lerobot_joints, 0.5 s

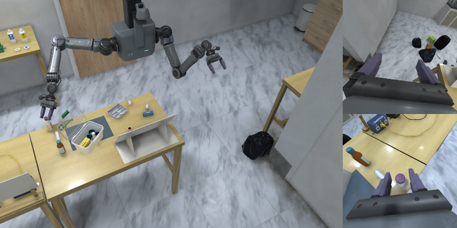R joints 67 117 -92 99 -20 -15 -68, 327 -812 922, 56 -53 -64, -68 -73 0, 48. L joints 39 3 22 120 33 -102 131, 573 442 1121, 86 8 -50, 9 -100 0, 94. Torso joints 332. Base. Camera 1891 -653 2465, -59 32 -74, 44 90 3
{"right_j1.pos": 67.0, "right_j2.pos": 116.9, "right_j3.pos": -92.4, "right_j4.pos": 98.7, "right_j5.pos": -19.9, "right_j6.pos": -15.2, "right_j7.pos": -67.7, "right_grip.pos": 51, "left_j1.pos": 38.8, "left_j2.pos": 2.8, "left_j3.pos": 22.3, "left_j4.pos": 120.1, "left_j5.pos": 32.8, "left_j6.pos": -101.6, "left_j7.pos": 130.5, "left_grip.pos": 100, "t1.pos": 331.8, "forward.pos": 0.0, "left.pos": 0.0, "turn_left.pos": 0.0}

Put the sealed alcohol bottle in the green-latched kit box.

{"right_j1.pos": 66.9, "right_j2.pos": 116.4, "right_j3.pos": -92.9, "right_j4.pos": 98.3, "right_j5.pos": -19.3, "right_j6.pos": -15.2, "right_j7.pos": -67.7, "right_grip.pos": 21, "left_j1.pos": 38.8, "left_j2.pos": 2.8, "left_j3.pos": 22.3, "left_j4.pos": 120.1, "left_j5.pos": 32.8, "left_j6.pos": -101.6, "left_j7.pos": 130.5, "left_grip.pos": 100, "t1.pos": 331.8, "forward.pos": 0.1, "left.pos": 0.0, "turn_left.pos": 0.0}
